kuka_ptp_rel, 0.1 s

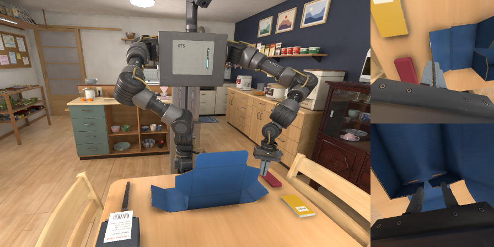R joints 67 9 -114 84 -57 -28 71, 464 -81 792, 15 1 -99, 99 4 15, 41. L joints 60 44 -100 96 -56 -23 119, 436 296 804, 5 -7 -100, -30 -95 5, 4. Torso joints 862. Base. Camera 1139 -186 1290, -94 14 -31, 14 99 2

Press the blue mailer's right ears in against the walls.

R: GRIP(42.6)
L: PTP_REL {A1 -1.67, A2 -0.98, A3 0.36, A4 -3.21, A5 0.74, A6 -0.04, A7 1.82}
L: GRIP(7.2)
